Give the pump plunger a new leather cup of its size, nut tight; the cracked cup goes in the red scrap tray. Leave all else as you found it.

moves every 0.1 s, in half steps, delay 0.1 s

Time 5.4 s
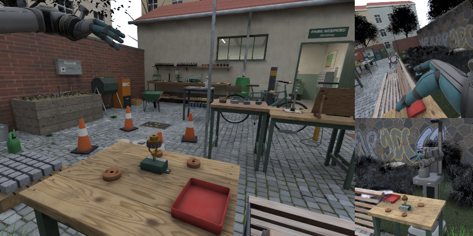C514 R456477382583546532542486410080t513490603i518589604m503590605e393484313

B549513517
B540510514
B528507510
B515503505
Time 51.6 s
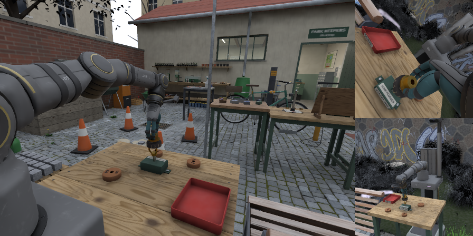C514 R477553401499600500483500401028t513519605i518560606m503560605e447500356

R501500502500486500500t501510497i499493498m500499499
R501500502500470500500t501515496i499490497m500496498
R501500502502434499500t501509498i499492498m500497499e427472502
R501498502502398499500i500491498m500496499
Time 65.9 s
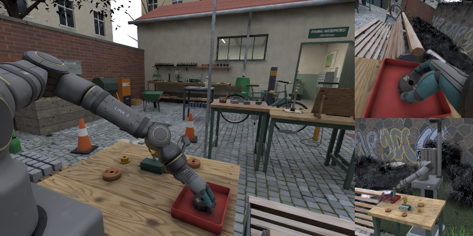C514 R518582353531592523558501419049t513507604i518570605m503570605e419499356

Rt500508500i500495500m500496500
Rt500501500i499500500m500499500
Rt500499500i500501500m500501500
R502498499t500499500i500502500m500502500
R500490500t500498500i500502500m500502500
R502476499t500498500i500503500m500503500
R500454500t500493500i500508500m500508500
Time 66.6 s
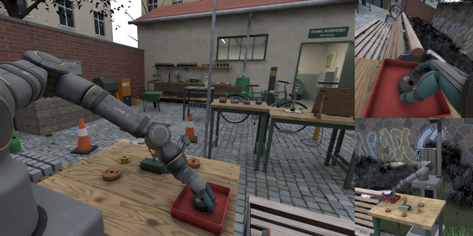C514 R518582353532592523558501419054t513505604i518572605m503572605e419499355

R501430504500498500500i500508500m500508500
R502406518500490500500
R501392538500480500500m501503500
R501404576501464497500
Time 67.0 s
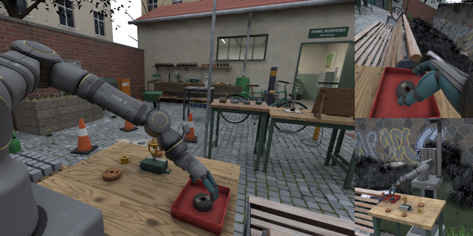C514 R518570354531592524560501420069t512498604i518580605m503580605e416494354

R501428612503450497500
R501456642503438497500
R501474654503434497500
R501486661504432499500
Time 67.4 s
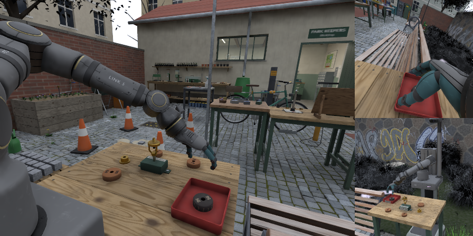C514 R517559372524591532579500439070t512498604i518580605m504581606e415486350

R502496663506432498500
R501514654506434498500
R501536642506438498500
R502560608504452499500
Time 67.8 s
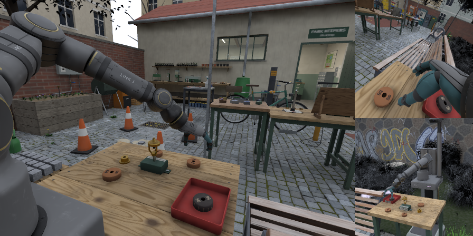C514 R517560397512591540596500471070t512498604i518580605m504581606e423482350

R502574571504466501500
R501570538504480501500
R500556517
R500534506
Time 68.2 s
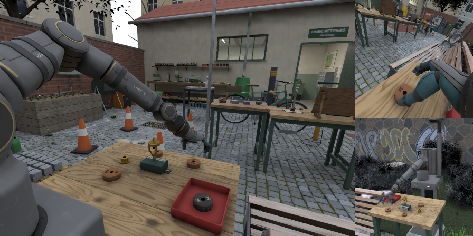C514 R517570408504590543599500490070t512498604i518580605m504581606e434484352

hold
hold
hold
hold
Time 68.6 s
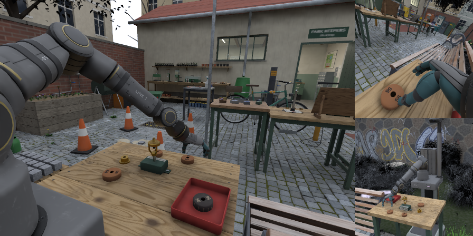C514 R516573409504590544600501491070t512498604i518580605m504581606e436486353

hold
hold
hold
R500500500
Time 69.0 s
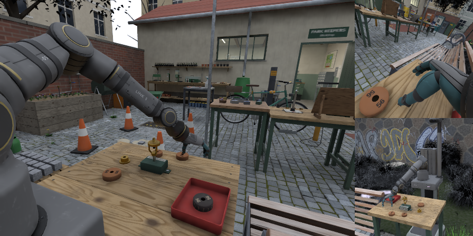C514 R516573409504590544600501491070t512498604i518580605m504581606e436486353

R496500506500502500500
R489502512500508500500
R483502523498524501500e435566521
R474500535500544500500e415602523
R462498549500564500500e421630521
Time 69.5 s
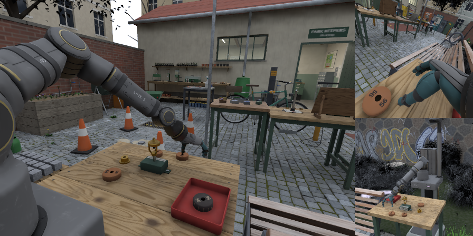C514 R515574410505590544599501486070t512498604i518580605m504581606e432489355

R452498557500578500500e464616517
R452500555499580498500e515578512
R457502547499574496500e561544510
R470498536501556496500e570520505
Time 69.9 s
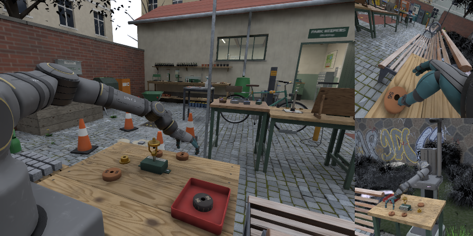C514 R509574419519590539588502452070t512498604i518580605m504581606e424507358

R480492528502536495500e558512503
R490492519
hold
hold
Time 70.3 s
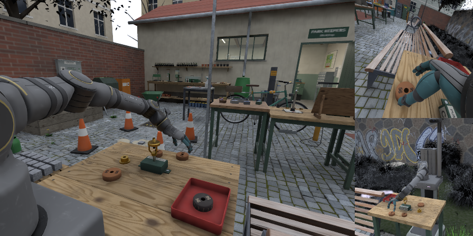C514 R505574423530590532573500432070t512498604i518580605m504581606e434510359

hold
R500498500
hold
R500500500
R502510499
R501522497e513504502
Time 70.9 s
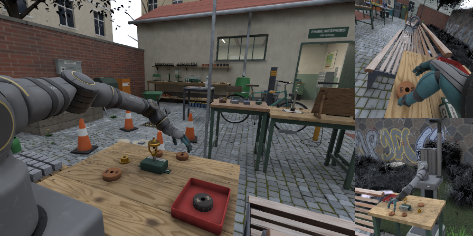C514 R505573424530590533572500431070t512498604i518580605m504581606e435510359

R501538497
R502548499e535506498
R502546499
R501536502e538504499
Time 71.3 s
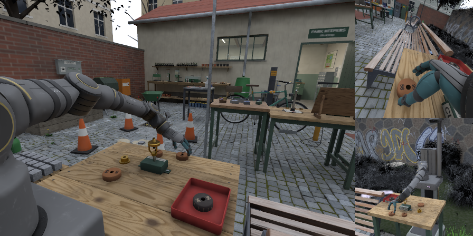C514 R505579424530590532572500431070t512498604i518580605m504581606e437511359

R500522500e525502500
hold
hold
hold
